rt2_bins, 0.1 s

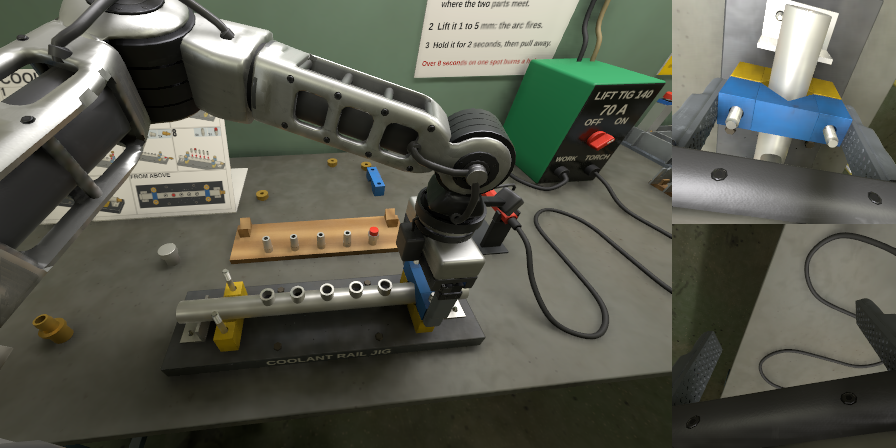R 362 -330 217, 8 -5 -100, 56 83 0, 110. L 371 -40 74, 0 0 -100, -94 -34 0, 88. Base. Head 14 42. Camera 121 21 402, 71 18 -68, 25 -97 0

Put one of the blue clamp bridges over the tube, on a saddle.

0 128 128 128 128 128 128 0 128 128 128 128 128 128 26 128 128 128 128 128
